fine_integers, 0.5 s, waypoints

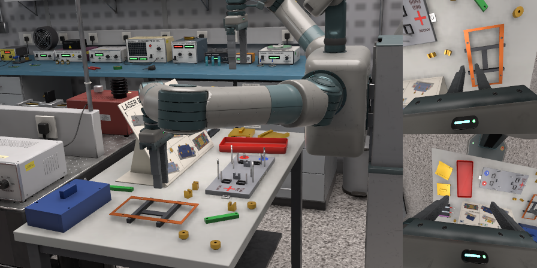R 406 -175 337, 0 0 -100, 0 100 0, 128. L 502 326 75, 0 0 -100, 2 100 0, 30. Base. Camera -103 1553 633, 34 -89 -29, -94 -34 -5
40552,-17523,33692,-14,-31390,-31,12800,50234,32574,7548,-258,-31369,28,3011,0,0,0

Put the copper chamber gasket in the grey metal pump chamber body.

40557,-17540,33710,-13,-31401,-38,12800,49891,32983,5578,-270,-31377,10,3011,6,-6,-1
